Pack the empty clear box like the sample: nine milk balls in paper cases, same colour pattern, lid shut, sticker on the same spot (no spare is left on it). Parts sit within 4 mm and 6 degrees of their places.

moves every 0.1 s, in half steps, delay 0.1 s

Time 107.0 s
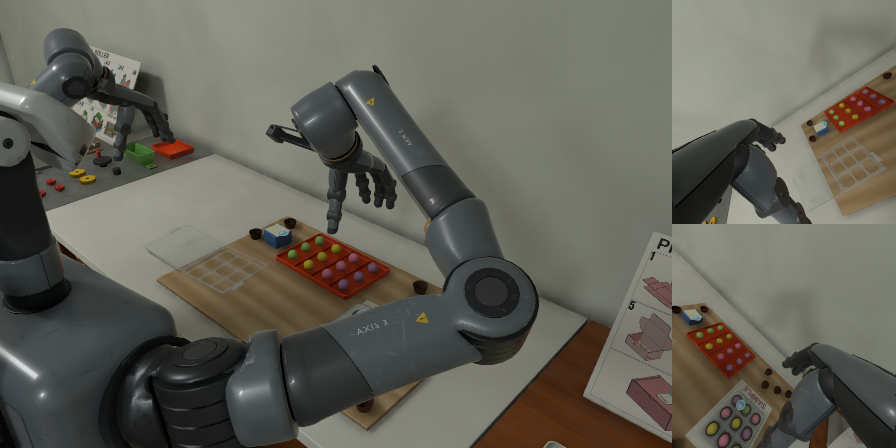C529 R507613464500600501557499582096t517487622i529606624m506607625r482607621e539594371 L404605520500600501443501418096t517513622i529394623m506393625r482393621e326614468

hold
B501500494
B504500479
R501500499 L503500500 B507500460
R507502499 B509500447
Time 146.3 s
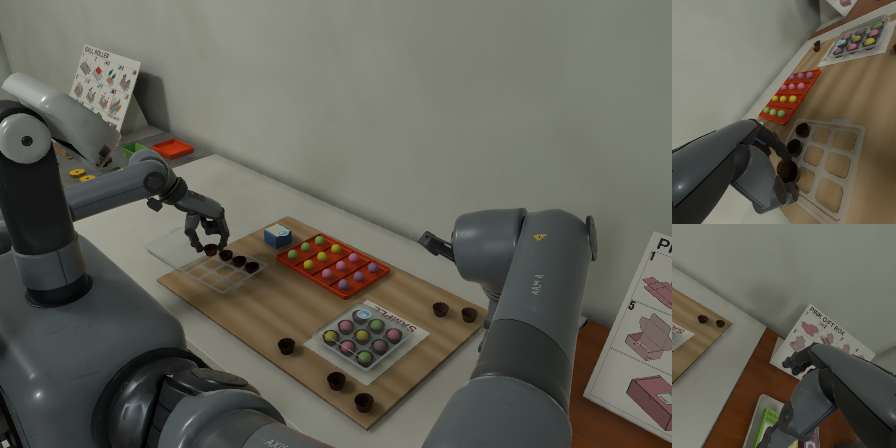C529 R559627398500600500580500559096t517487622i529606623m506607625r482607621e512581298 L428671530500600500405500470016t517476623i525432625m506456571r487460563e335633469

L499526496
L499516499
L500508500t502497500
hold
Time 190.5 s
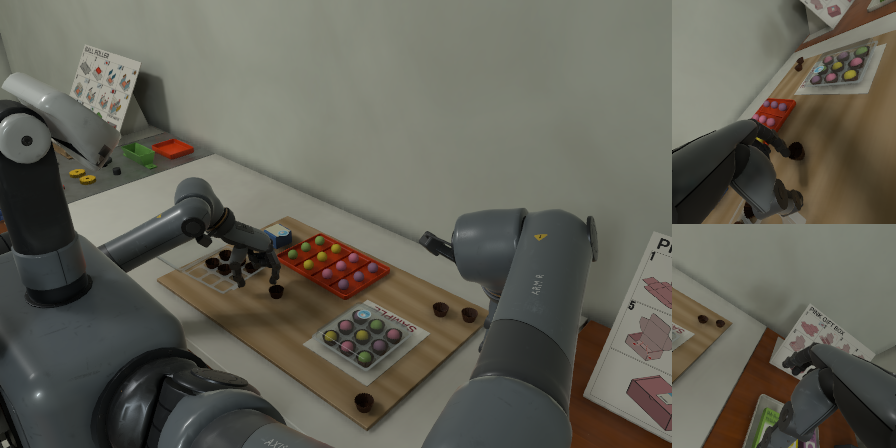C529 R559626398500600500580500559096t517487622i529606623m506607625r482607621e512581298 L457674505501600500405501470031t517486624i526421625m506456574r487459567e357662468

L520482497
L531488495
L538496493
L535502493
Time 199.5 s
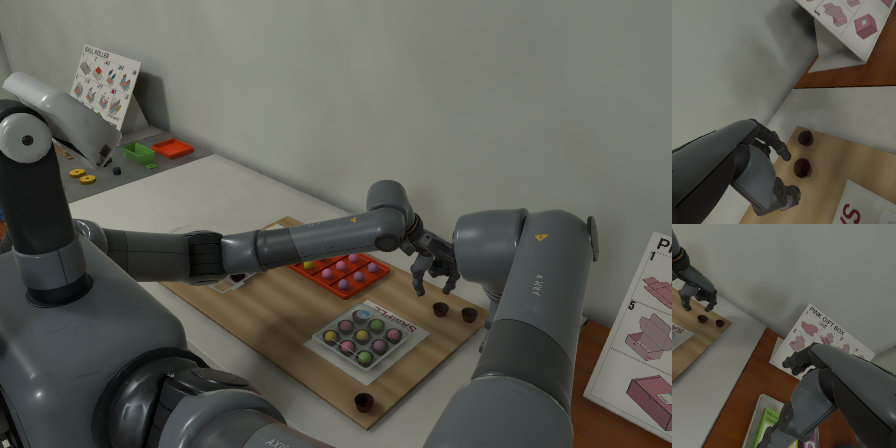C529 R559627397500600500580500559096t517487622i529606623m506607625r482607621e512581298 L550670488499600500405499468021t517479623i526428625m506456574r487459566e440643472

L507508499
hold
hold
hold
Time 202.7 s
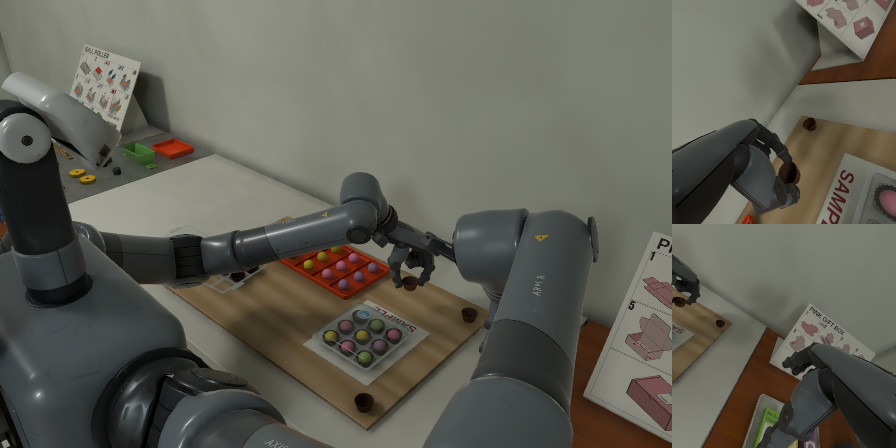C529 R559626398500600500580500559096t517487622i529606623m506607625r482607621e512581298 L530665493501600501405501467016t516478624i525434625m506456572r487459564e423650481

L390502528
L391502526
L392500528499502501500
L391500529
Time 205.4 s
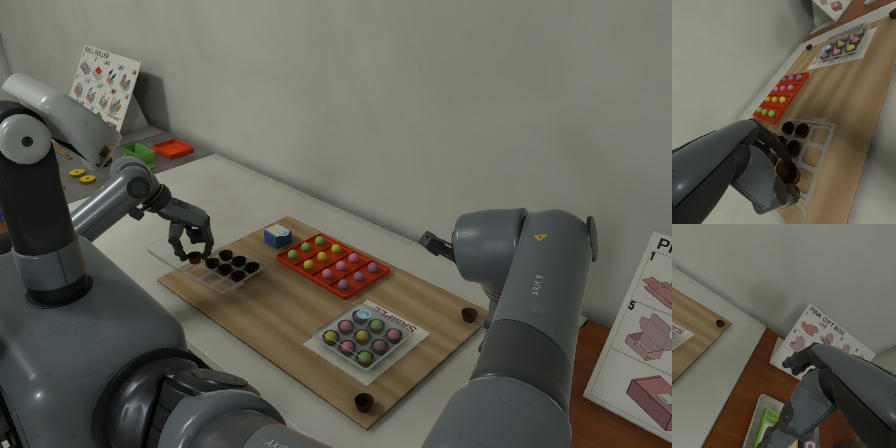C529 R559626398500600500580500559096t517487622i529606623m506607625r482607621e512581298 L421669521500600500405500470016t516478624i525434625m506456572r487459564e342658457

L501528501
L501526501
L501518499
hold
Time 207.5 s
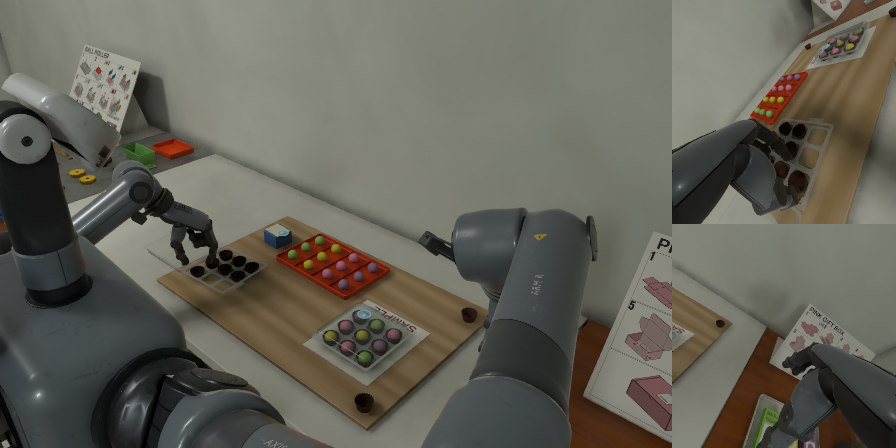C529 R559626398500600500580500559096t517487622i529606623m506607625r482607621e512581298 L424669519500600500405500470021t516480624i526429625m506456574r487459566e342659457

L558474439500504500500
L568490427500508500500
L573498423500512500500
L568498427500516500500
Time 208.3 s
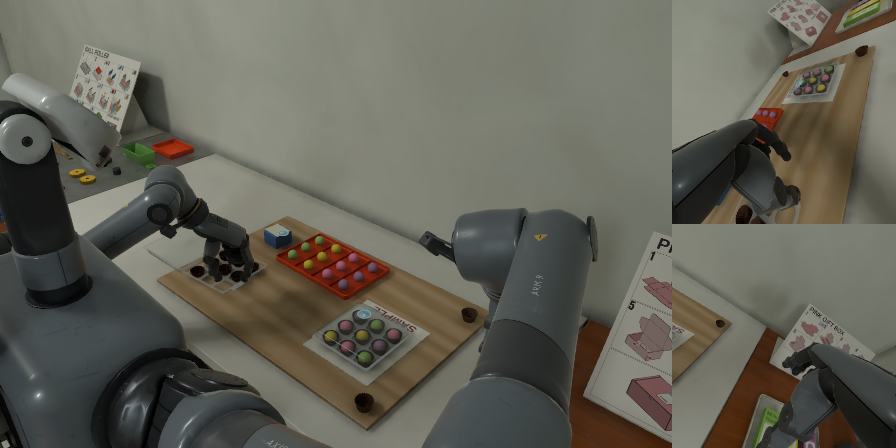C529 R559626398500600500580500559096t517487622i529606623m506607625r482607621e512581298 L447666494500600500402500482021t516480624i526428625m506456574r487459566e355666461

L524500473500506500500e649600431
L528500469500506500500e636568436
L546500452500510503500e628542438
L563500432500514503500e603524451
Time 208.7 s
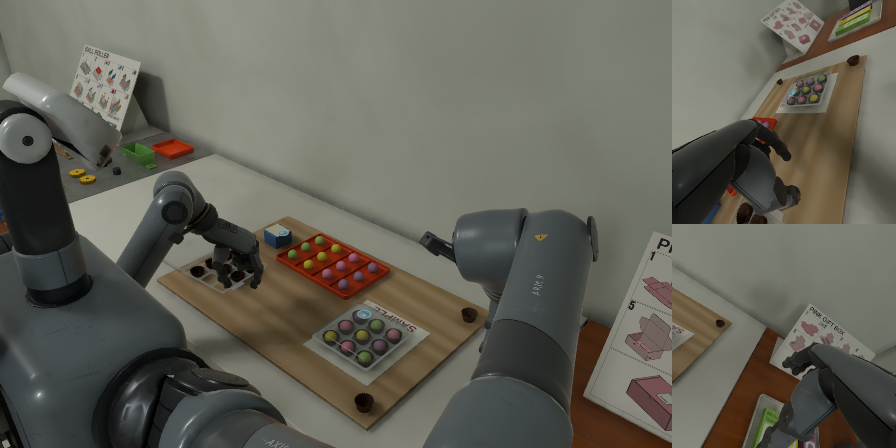C529 R559626398500600500580500559096t517487622i529606623m506607625r482607621e512581298 L454666487500600500401500488021t516480624i526428625m506456574r487459566e385683446

L573498423500516500500e552508482
L574498421500518500500e504494524
L571500424500518500500e494486542
L571502424500516500500e515490530
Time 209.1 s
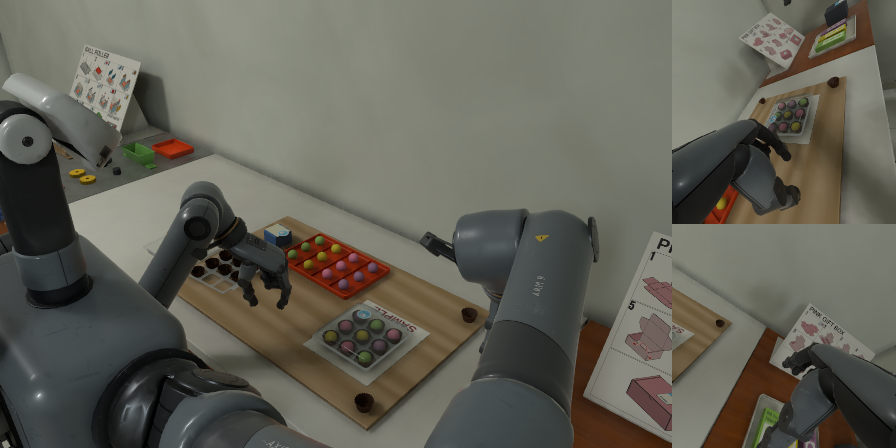C529 R559626398500600500580500559096t517487622i529606623m506607625r482607621e512581298 L470665470500600501400500501021t516480624i526428625m506456574r487459566e391682449

L573502423499516499500
L574500421499516499500
L574500421499516499500e547488516
L571500421499516499500e545482529
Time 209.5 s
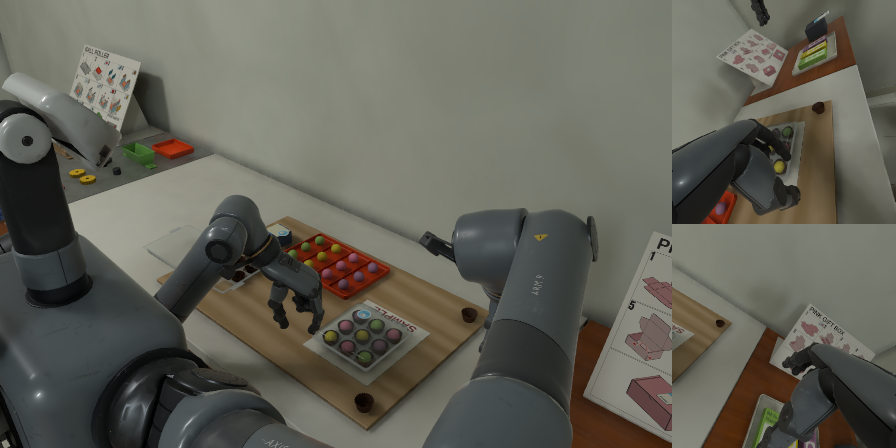C529 R559626397500600500580500559096t517487622i529606623m506607625r482607621e512581298 L486666452499600501401499513021t516480624i526428625m506456574r487459566e400680452

L573500423499518499500e548476534
L573502423499518499500e552472533
L571508424499516499500e552470527
L568518427499516499500e549470524
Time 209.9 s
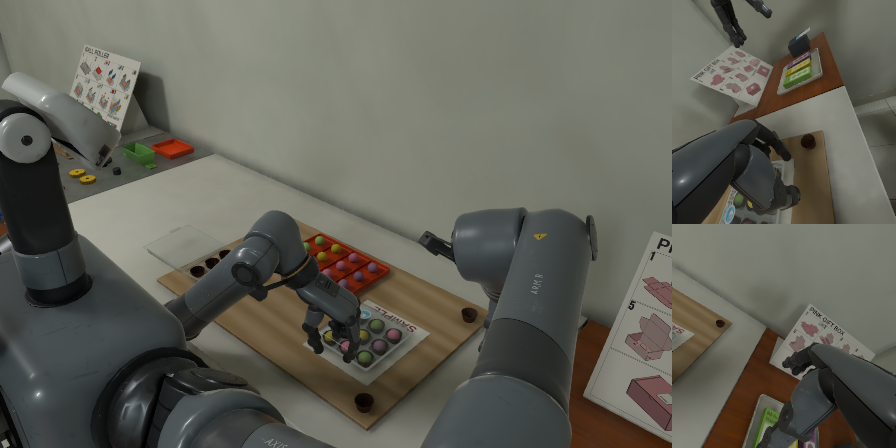C529 R559626398500600500580500559096t517487622i529606623m506607625r482607621e512581298 L504667433499600501404499527021t516480624i526428625m506456574r487459566e412674459

L555524442499514499500e537480512
L538526462499512499500e520486509
L520520477499510499500e508492509
L509512492499506499500
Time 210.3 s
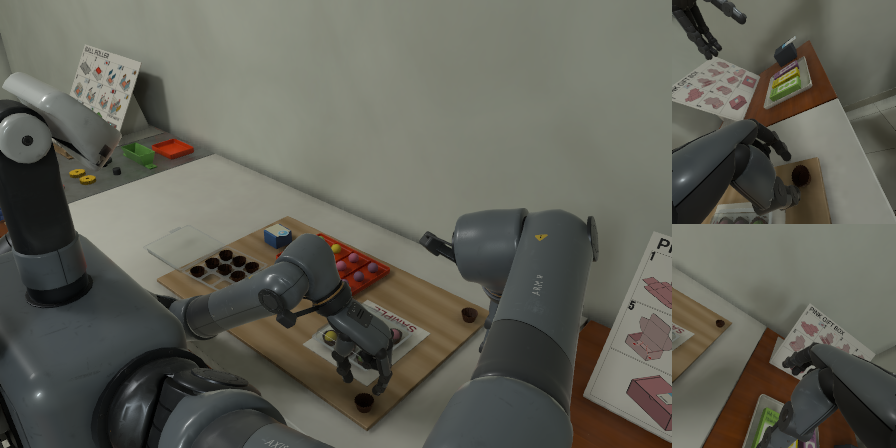C529 R559626398500600500580500559096t517487622i529606623m506607625r482607621e512581298 L511671425499600501406499535021t516480624i526428625m506456574r487459566e418670461

L504504499
hold
hold
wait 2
L499510493t500504500i500495500
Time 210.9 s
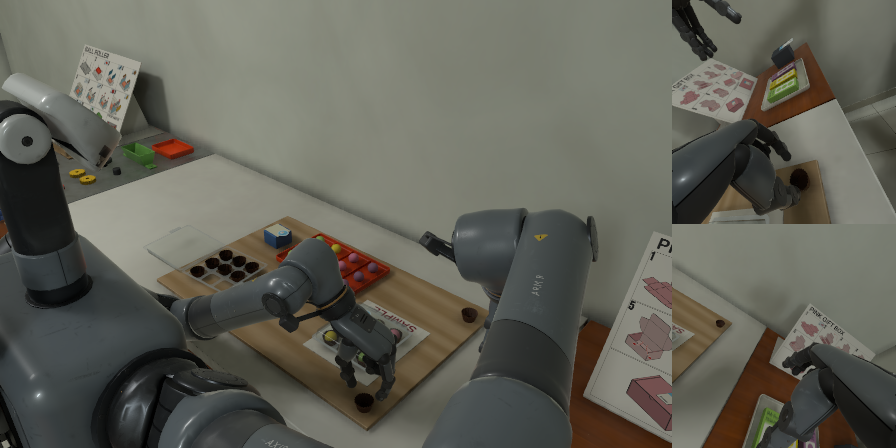C529 R559626398500600500580500559096t517487622i529606623m506607625r482607621e512581298 L512672425500600500406500535021t516480624i526428625m506456574r487459566e418670461

L500522486t500505500i500494500
L500526489
L500524494
L500518500
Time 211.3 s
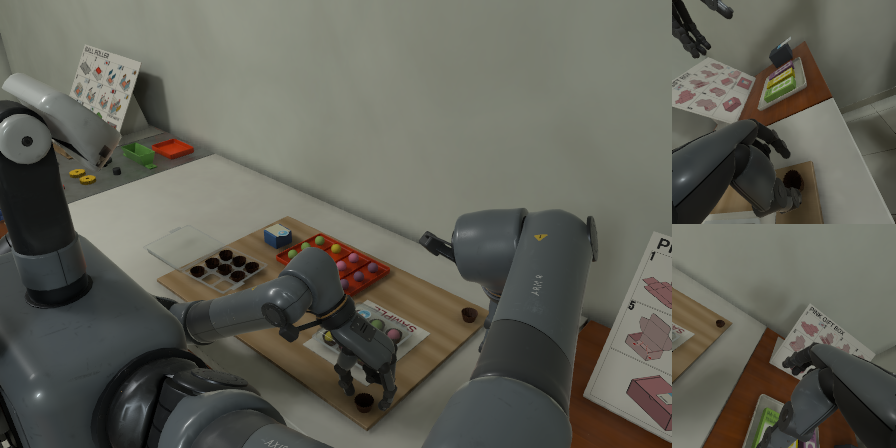C529 R559626398500600500580500559096t517487622i529606623m506607625r482607621e512581298 L512676423500600500406500535028t516484624i526423625m506456574r487459566e417672460

L500512500
L500506500
hold
hold
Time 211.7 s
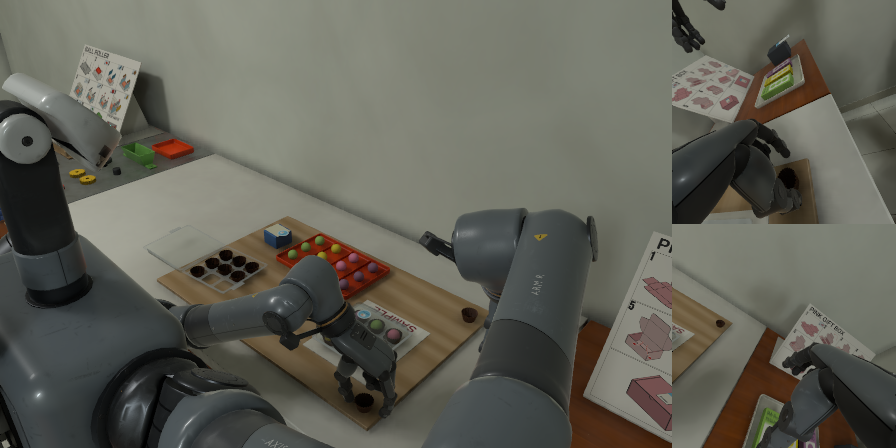C529 R559626398500600500580500559096t517487622i529606623m506607625r482607621e512581298 L512679423500600500406500535029t516484624i526423625m506456574r487459566e416672460

Lt501493500i500505500
hold
Li499505500
Lt500495500i500505500
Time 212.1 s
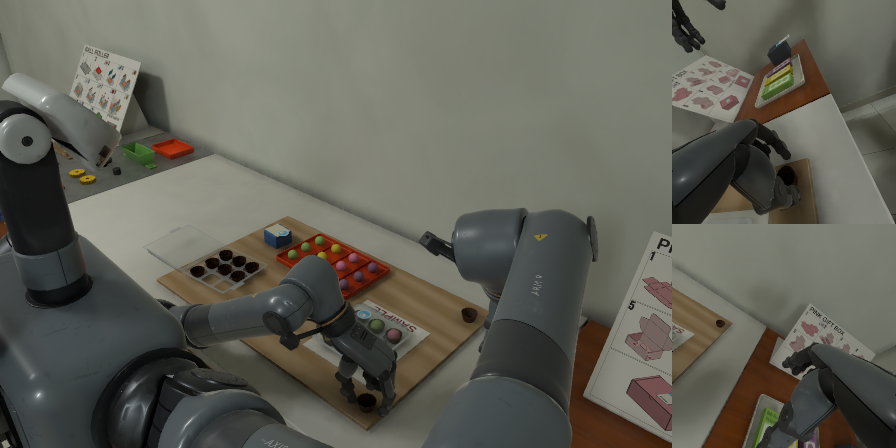C529 R559626398500600500580500559096t517487622i529606623m506607625r482607621e512581298 L512679423500600500406500535020t517478624i526427625m506456574r487459566e416672460

Lt500496500i500505500
Lt500496500i500505500
Lt500496500i500505500
Lt500496500i500505500
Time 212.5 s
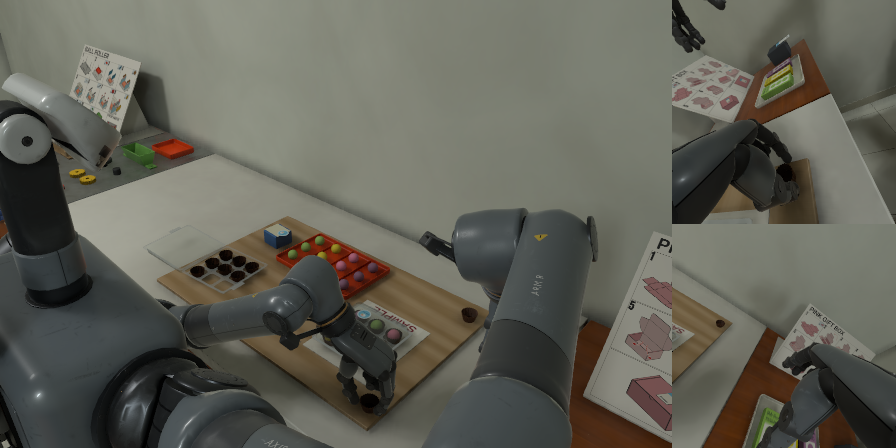C529 R559626398500600500580500559096t517487622i529606623m506607625r482607621e512581298 L512678423500600500406500535013t517474624i525433625m506456574r487459566e416672460

Lt500496500i500505500
Lt500495500i500505500
Lt499495500i499505500
Lt499495500i499505500
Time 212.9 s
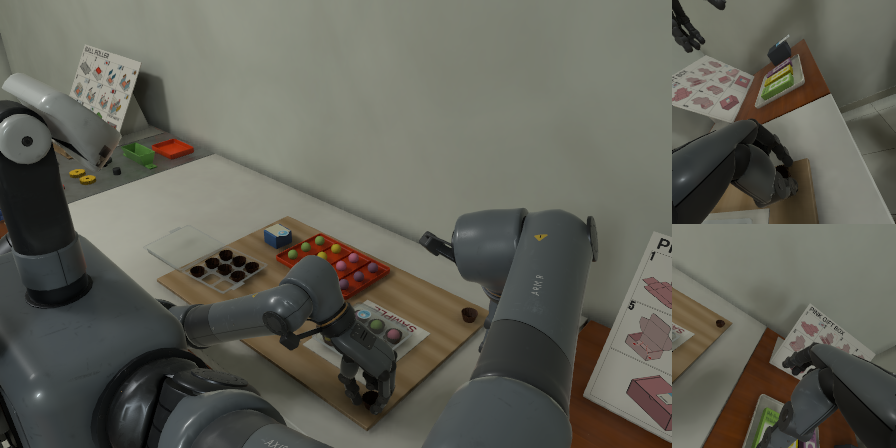C529 R559626398500600500580500559096t517487622i529606623m506607625r482607621e512581298 L512678423500600500406500535004t517468624i525439625m506456574r487459566e416672460

Lt500495500i500506500
Lt500495500i499506500
Lt500494500i499506500
Lt500494500i500505500
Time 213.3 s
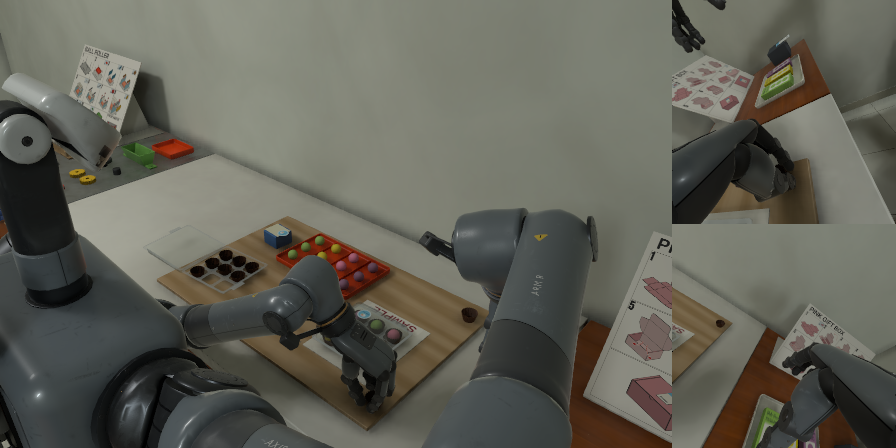C529 R559626398500600500580500559096t517487622i529606623m506607625r482607621e512581298 L512678423500600500406500535000t517463624i524446626m506456574r487459566e416672460

L499492501t500498499i500503499
L497476503t500497499i499505499m500500499r500500499
L490458510i500502499
L480444523t501496499i500502499
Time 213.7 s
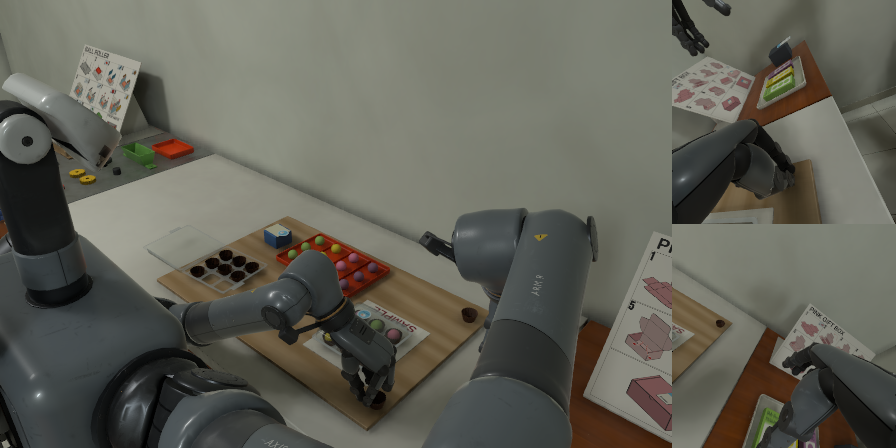C529 R559626398500600500580500559096t517487622i529606623m506607625r482607621e512581298 L511674424500600500406500535000t516461624i524449625m506456574r487459566e417671461

L464448541500498500500t501496499m500500499
L447468561500494500500m500500499r500500499
L436484572499490501500m500500499
L432494576499486501500m500500499r500500499
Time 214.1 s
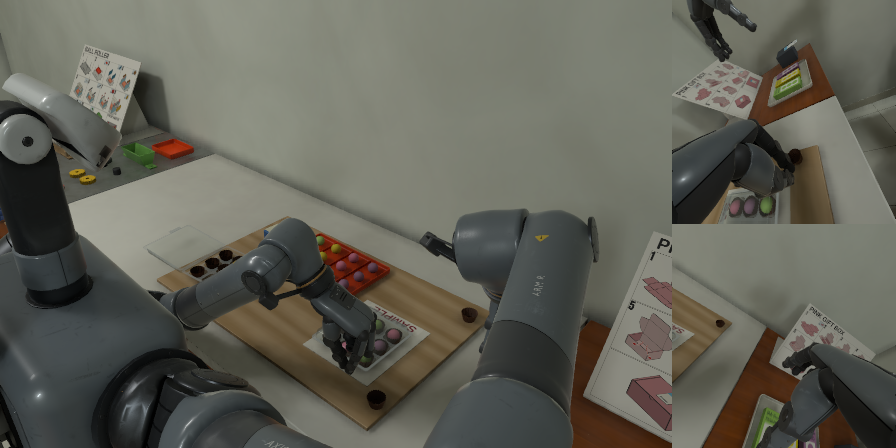C529 R559626398500600500580500559096t517487622i529606623m506607625r482607621e512581298 L500666436500600500405500531000t516460624i524449625m506456573r487459565e409671465

L432500576500484500500
L433502577501484501500e425510501
L433500577501484501500e429508497
L432500576500484500500
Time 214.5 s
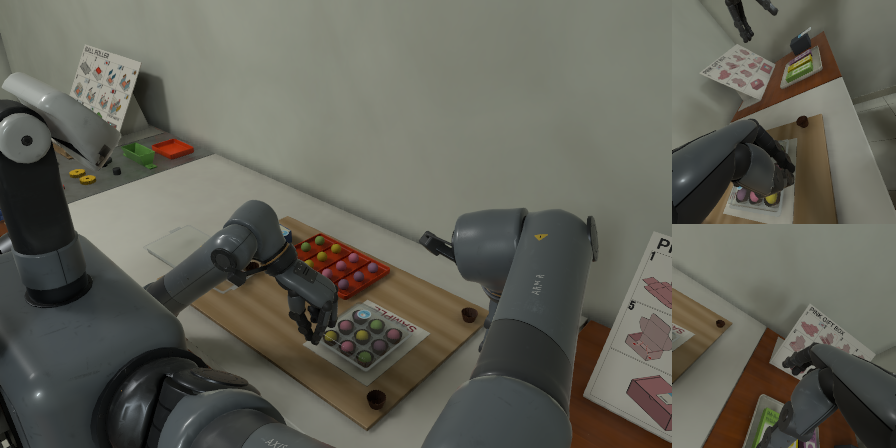C529 R559626398500600500580500559096t517487622i529606623m506607625r482607621e512581298 L486665453501600500402501519000t516460624i524449625m506456572r487459564e393673466

L430502577499484501500
L430500577500482503500
L435500576501482501500e459514467
L433500575501484501500e486530443
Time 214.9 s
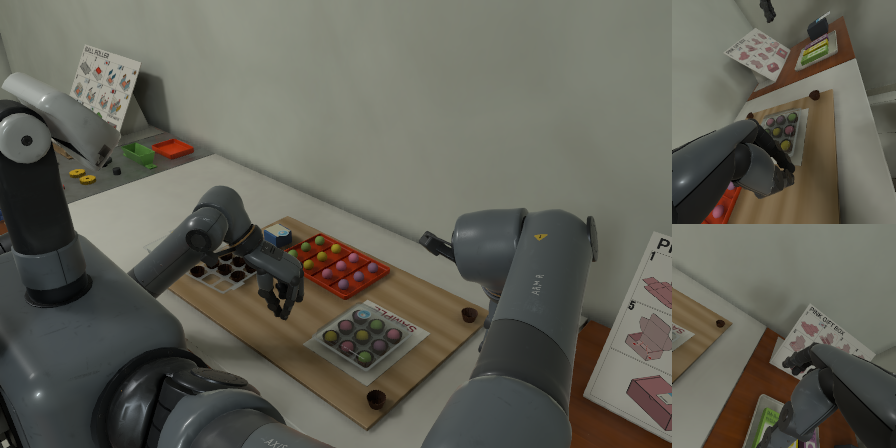C529 R559626398500600500580500559096t517487622i529606623m506607625r482607621e512581298 L471665470501600500400501507000t516460624i524449625m506456572r487459564e379675462

L433502575500484503500e490524453
L432502576500484503500e478508474
L432502576500484500500e466498491
L430502577500484500500e448484507
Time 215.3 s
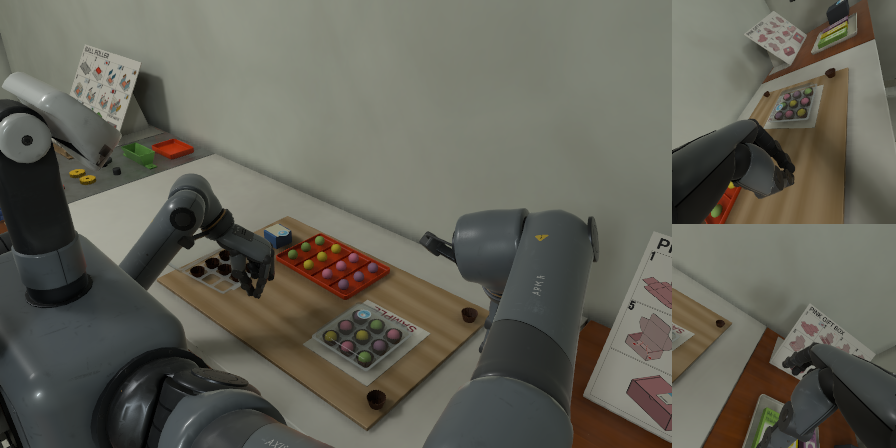C529 R559627398500600500580500559096t517487622i529606623m506607625r482607621e512581298 L456666486501600499400501494000t516460624i524449625m506456572r487459564e374678455

L433500577501484501500e449482508
L433500577501482501500
L433504575500482500500
L433508575500484500500
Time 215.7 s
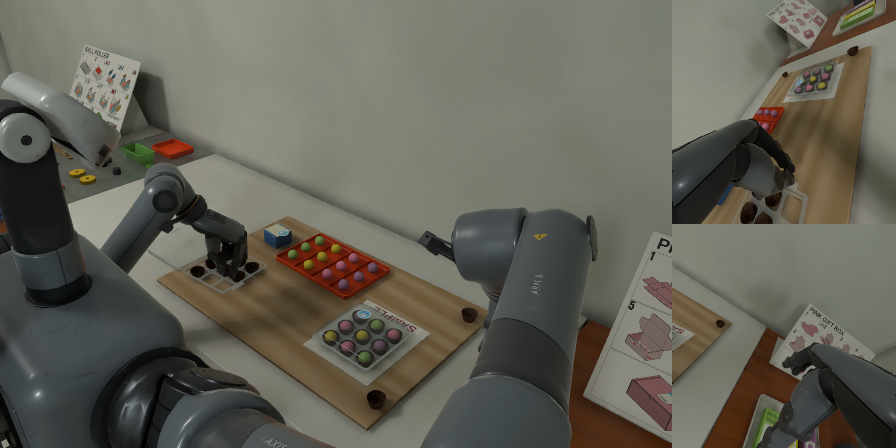C529 R559626398500600500580500559096t517487622i529606623m506607625r482607621e512581298 L441666503501600499402501482000t516460624i524449625m506456572r487459564e366675456

L440514565501484501500
L456518549501486501500
L473516530501490501500
L487510515501492501500
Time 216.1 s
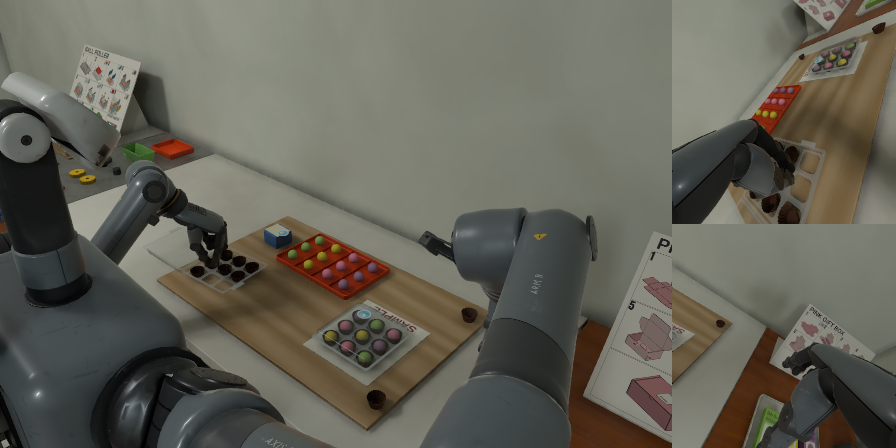C529 R559626398500600500580500559096t517487622i529606623m506607625r482607621e512581298 L431669515500600500404500472000t516460624i524449625m506456572r487459564e362674454

L494506506
hold
L500500500
hold
hold
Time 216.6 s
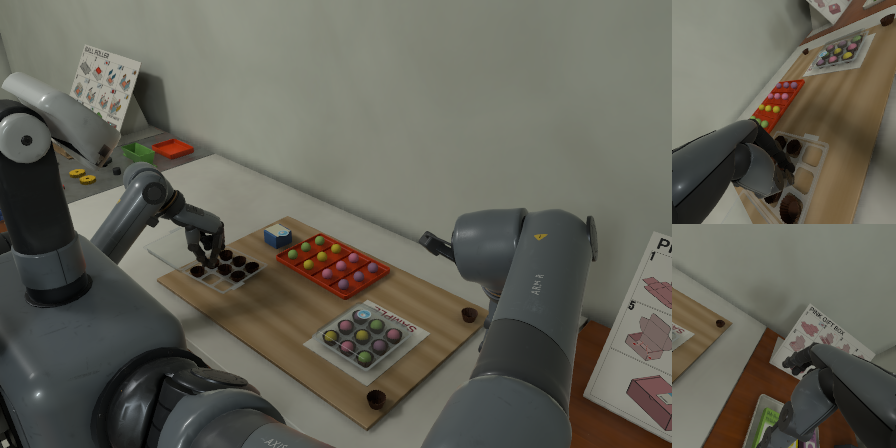C529 R559626398500600500580500559096t517487622i529606623m506607625r482607621e512581298 L430670515500600500405500470000t516460624i524449625m506456572r487459564e362674454

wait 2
L509488492t500498499i500502499
L520478480t500504500i500495501
L537478463t500517501i502483502m500500502r500500502
L553484448t500524501i502476501m500500503e521508502
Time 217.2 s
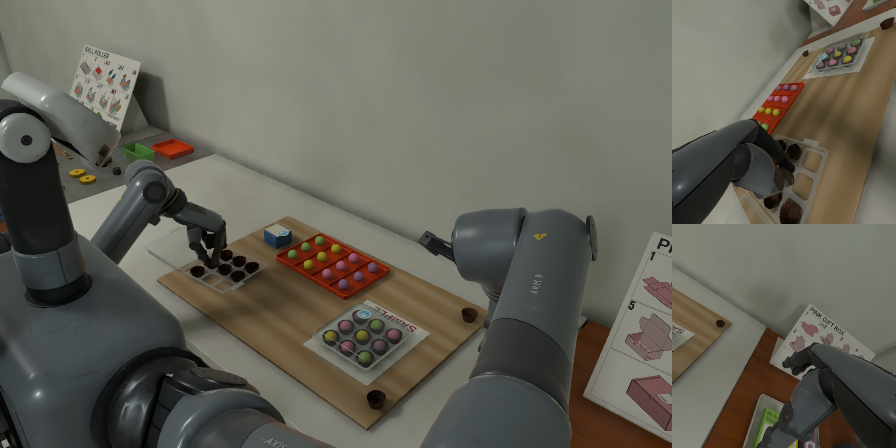C529 R559626398500600500580500559096t517487622i529606623m506607625r482607621e512581298 L433667512500600500405500470000t516461623i524446625m506456572r487459564e363674455

L564490434499504499500t500521500i502479499r500500502
L573496425499510499500
L575498423500514500500
L575500423500518500500
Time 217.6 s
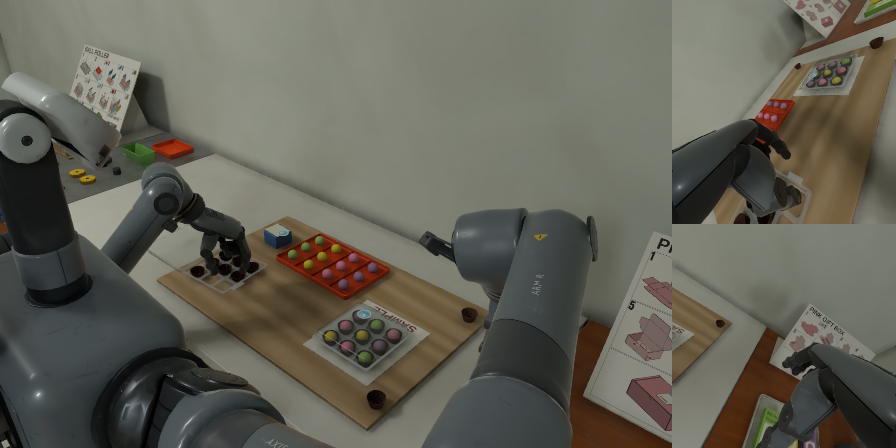C529 R559626398500600500580500559096t517487622i529606623m506607625r482607621e512581298 L447665498500600500403500475028t516484624i526423625m506456575r487459566e368676456

L575500423499520499500
L574500424499518499500
L575498425500518500500e549504516
L577498424500518500500
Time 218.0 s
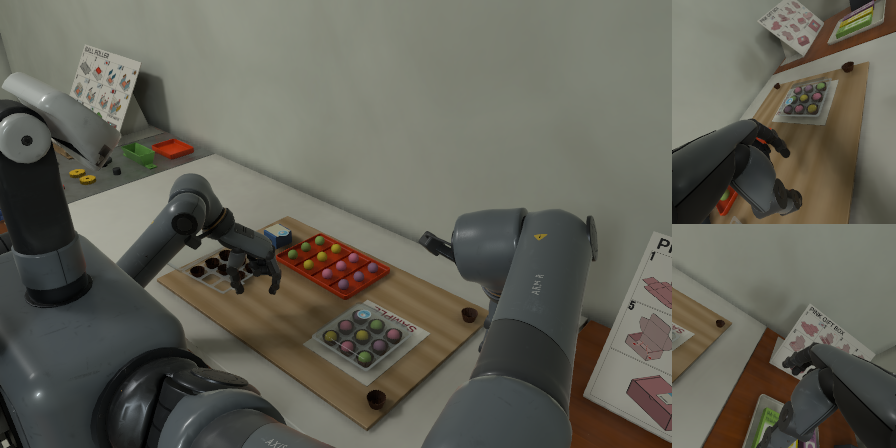C529 R559626398500600500580500559096t517487622i529606623m506607625r482607621e512581298 L466665479500600500401500490029t516485624i526422625m506456575r487459566e377676460

L575500423499518499500
L575500423499518499500
L575498423499518499500
L575498423499520499500
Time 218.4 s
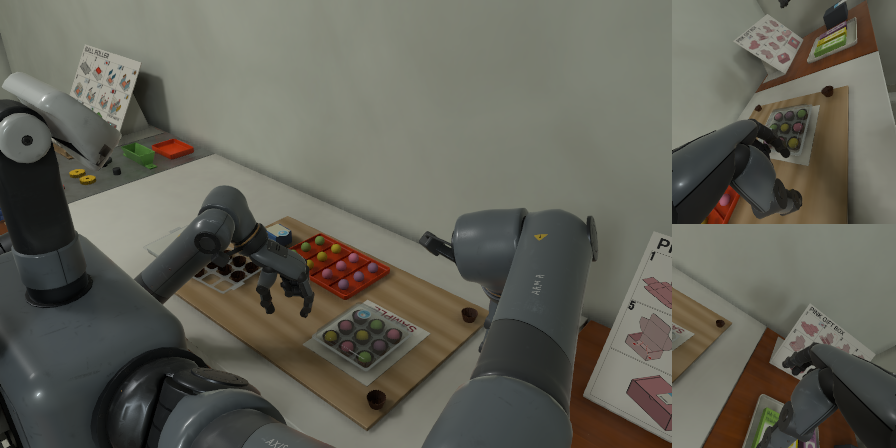C529 R559626398500600500580500559096t517487622i529606623m506607625r482607621e512581298 L481665463499600500400499502029t516485624i526422625m506456575r487459566e391675464

L574500424500520497500
L574500424499518499500
L575498423499518499500e576492489
L575500423499518499500
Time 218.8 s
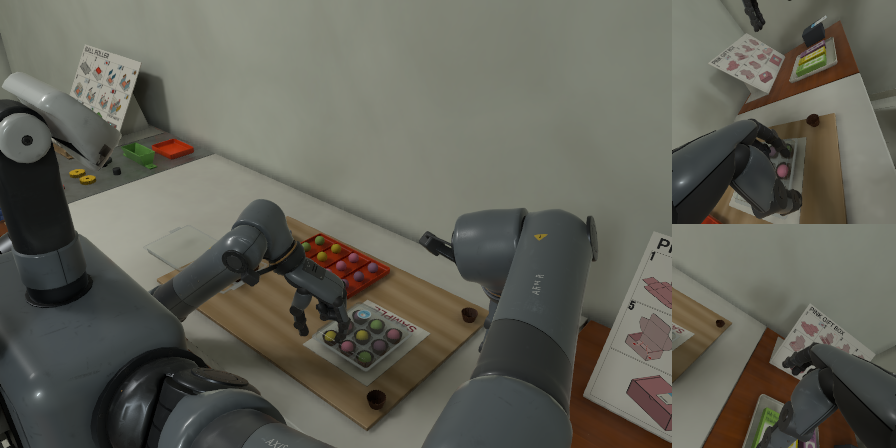C529 R559626398500600500580500559096t517487622i529606623m506607625r482607621e512581298 L497665446499600500401499516029t516485624i526422625m506456575r487459566e407673464

L574508424499518499500
L570516428500518497500e558480496
L555522445500516497500e538476510
L537526463499514499500e520484509
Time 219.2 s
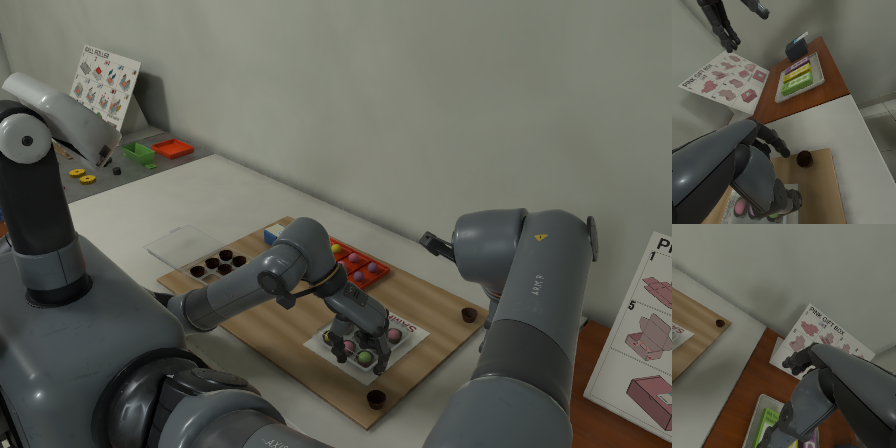C529 R559627397500600500580500559096t517487622i529606623m506607625r482607621e512581298 L513668430500600501405499530029t516485624i526422625m506456575r487459566e420668463

L518518482499510499500
L509510492
L503504497499502499500
hold
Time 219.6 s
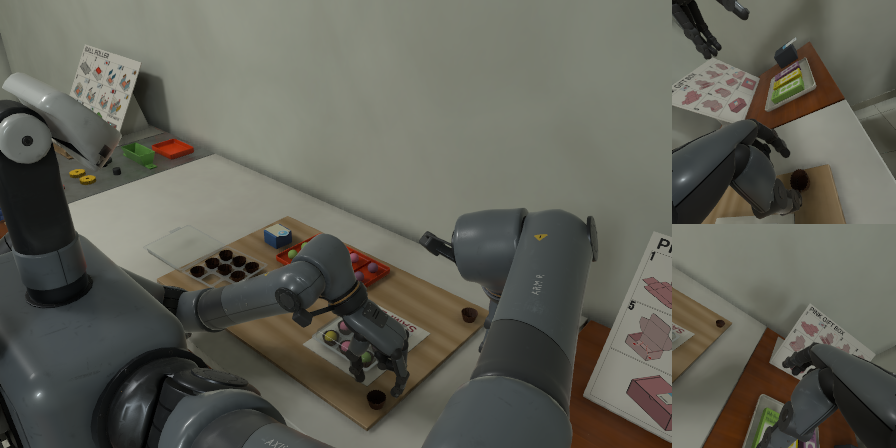C529 R559626398500600500580500559096t517487622i529606623m506607625r482607621e512581298 L517671426500600500407500536029t516485624i526422625m506456575r487459566e422667463

hold
hold
hold
L497512503
